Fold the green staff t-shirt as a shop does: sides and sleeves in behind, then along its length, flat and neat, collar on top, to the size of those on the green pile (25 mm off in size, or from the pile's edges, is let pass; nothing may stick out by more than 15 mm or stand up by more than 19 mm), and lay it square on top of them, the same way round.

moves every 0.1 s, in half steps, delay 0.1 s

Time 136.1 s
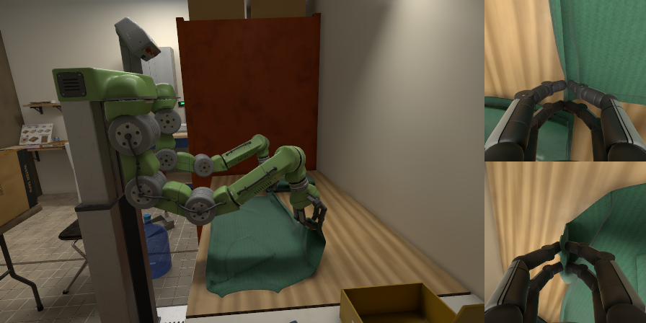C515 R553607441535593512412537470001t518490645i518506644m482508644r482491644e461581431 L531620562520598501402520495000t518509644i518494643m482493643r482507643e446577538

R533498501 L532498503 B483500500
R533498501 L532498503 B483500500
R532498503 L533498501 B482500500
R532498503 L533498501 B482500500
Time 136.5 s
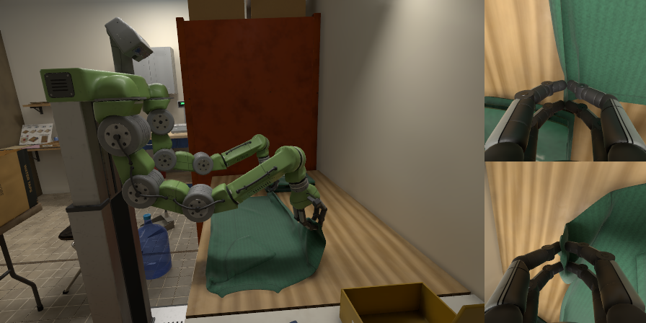C515 R553607441535593512412537470001t518490645i518506644m482508644r482491644e459578430 L531620562520598501402520495000t518509644i518494643m482493643r482507643e445575539

R532498503 L532496503 B482500499
R532496503 L532498503 B482500499
R533498501 L533498501 B482500500
R533498501 L533498501 B482500500
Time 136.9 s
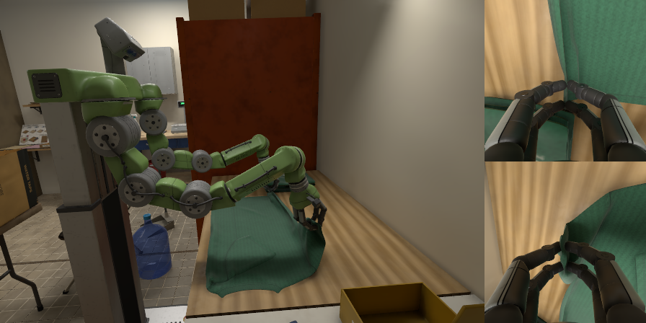C515 R553607441535593512412537470001t518490645i518506644m482508644r482491644e458574430 L531620562520598501402520495000t518509644i518494643m482493643r482507643e444572540

R531496500 L533496501 B483500500
R530496502 L531498500 B484500500
R530498502 L530498502 B484500500
R528498502 L528498502 B484500500
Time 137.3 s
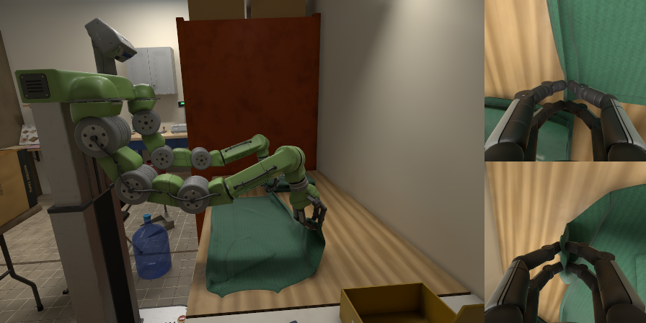C515 R553607441535593512412537470001t518490645i518506644m482508644r482491644e457570430 L531620562520598501402520495000t518509644i518494643m482493643r482507643e444568541

R527498500 L526496502 B484500500
R524496501 L524496501 B485500500
R524498501 L526498502 B486500500
R524498501 L524498501 B487500500
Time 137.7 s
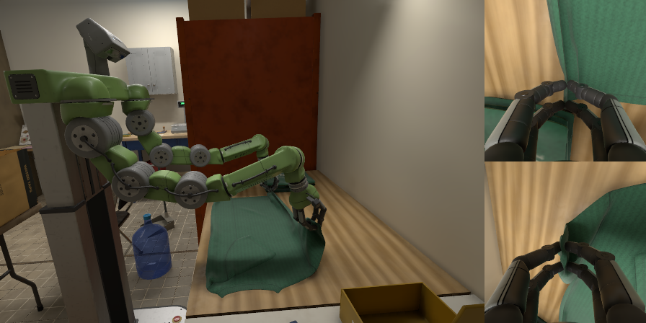C515 R552606440535593512412537470001t518490645i518506644m482508644r482491644e455566430 L530620562520598501402520495000t518509644i518494643m482493643r482507643e443565541

R522500501 L522498501 B488500500
R520498500 L520498500 B489500500
R518496500 L518498500 B489500500
R516496501 L516498499 B490500500
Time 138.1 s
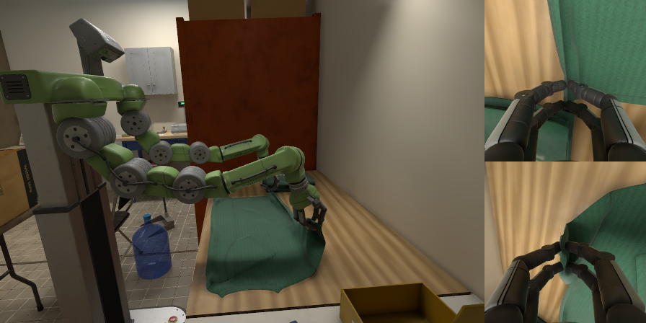C515 R553607440535593512412537470001t518490645i518506644m482508644r482491644e454562430 L531620562520598501402520495000t518509644i518494643m482493643r482507643e442562542

R512496501 L513496499 B491500500
R512496501 L512496501 B492500500
R510500500 L510498500 B493500500
R508498500 L508498500 B495500500
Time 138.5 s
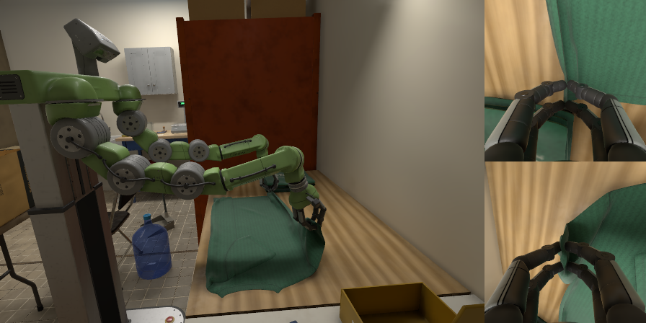C515 R552606440535593512412537470001t518490645i518506644m482508644r482491644e453559430 L530620562521598501402521495000t518509644i518494643m482493643r482507643e442559542

R506500499 L506498499 B496500500
L504498499 B497500500
R500498500 B498500500
L498498500
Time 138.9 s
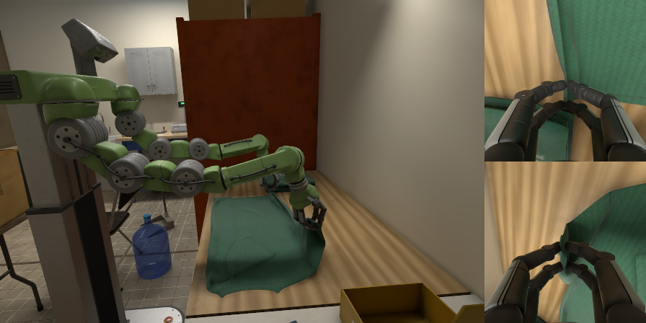C515 R552607440535593512412537470001t518490645i518506644m482508644r482491644e453558430 L530620562521598501402521495000t518509644i518494643m482493643r482507643e442558542

hold
hold
hold
hold
hold
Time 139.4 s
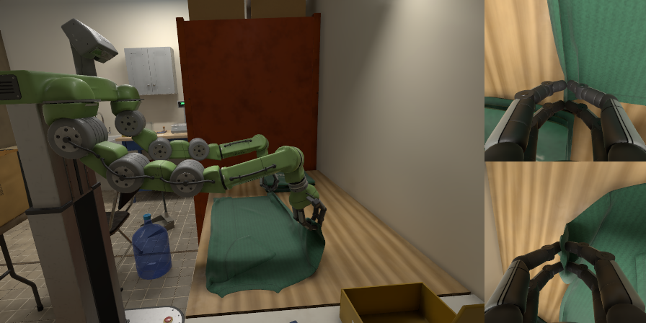C515 R552606440535593512412537470001t518490645i518506644m482508644r482491644e453558430 L530620562521598501402521495000t518509644i518494643m482493643r482507643e442558542

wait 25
R494496499
R492492498500502500500 L494496499
R490486498500504498500 L492492498500500498500
R486482497500504498500 L490490498
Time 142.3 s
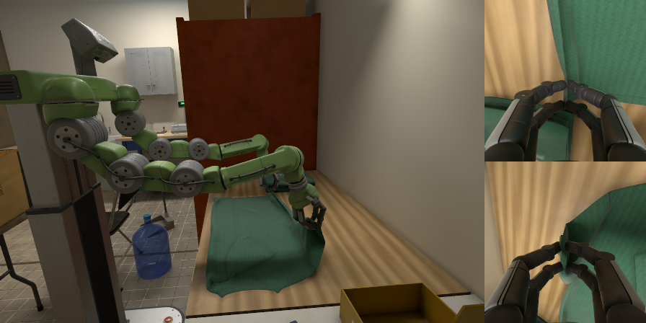C515 R552606440536593511412537471001t518490645i518506644m482508644r482491644e452559430 L530620562521598501402521495000t518509644i518494643m482493643r482507643e441559542

R480476496501506496500 L488490497501500496500
R478472495501506496500 L486488499501500496500
R474472496503508497500 L486486499499500494500
R472470496503508497500 L486486499499500494500
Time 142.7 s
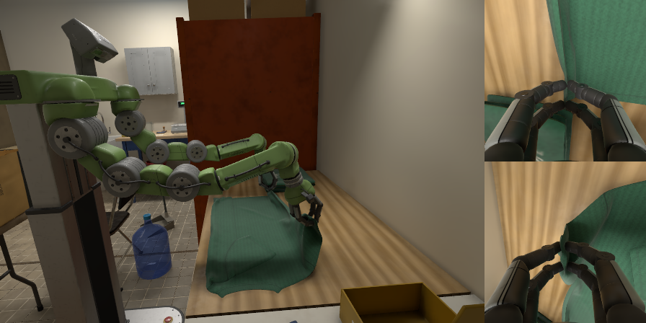C515 R549601440539592510412540475001t518490645i518506644m482508644r482491644e448562430 L528618562524597501403524495000t518509644i518494643m482493643r482507643e438561542

R471472494501508496500 L484488499501500496500
R471474494501508496500 L484488499501500496500
R468478495500510498500 L484490497501500494500
R468482495500510498500 L482492498499500494500
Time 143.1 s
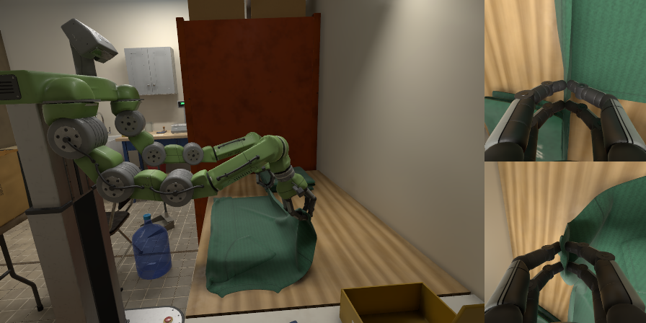C515 R543595439542590509412543481000t518490645i518506644m482508644r482491644e443566430 L526615562527596501404527495000t518509644i518494643m482493643r482507643e433565541

R466484495501510496500 L482492498499500494500
R466486497501510496500 L482492498
R464488496501510496500 L482494498501500496500
R464488494501510496500 L482494498501500494500
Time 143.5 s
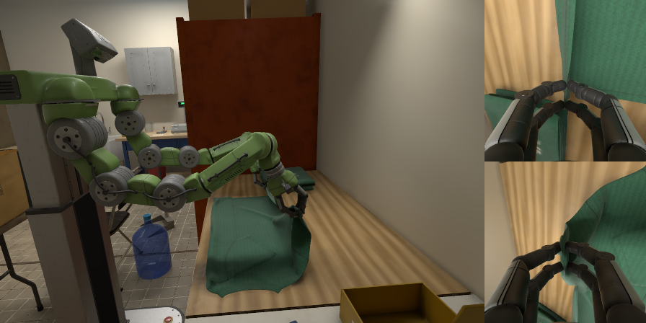C515 R536592438545589506412546487000t518490645i518506644m482508644r482491644e437571430 L522614561531595501405531495000t518509644i518494643m482493643r482507643e429568540

R462490494500510498500 L480494498501500494500
R462490496500510498500 L480494498501500496500
R464494496501510496500 L480496500499500496500
R466496497501510496500 L482498498499500496500
